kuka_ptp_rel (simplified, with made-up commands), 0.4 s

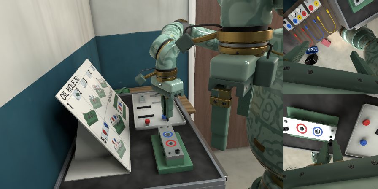R joints 119 15 -102 91 -101 100 -163, 472 -30 1072, 0 0 -100, 41 -91 0, 11. L joints 157 49 -126 106 164 -113 37, 418 272 1204, 1 0 -100, -71 -70 0, 110. Torso joints 319. Base. Camera 577 545 1388, -4 -92 -39, -99 8 -9

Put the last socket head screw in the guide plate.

R: PTP_REL {A1 -1.20, A2 0.16, A3 -0.49, A4 0.67, A5 -0.68, A6 -1.19, A7 0.97}
R: GRIP(6.6)
